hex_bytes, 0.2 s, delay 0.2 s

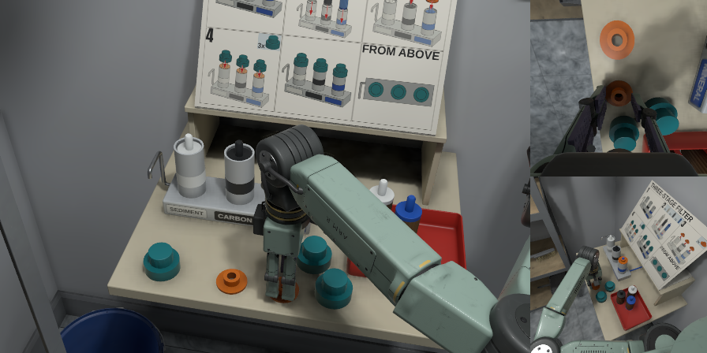R 41 755 643, 0 100 0, 22 0 98, 41. Base. Camera 791, 1 65 76, 100 -1 0

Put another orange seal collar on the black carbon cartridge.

7FE804811800800800A87800800800
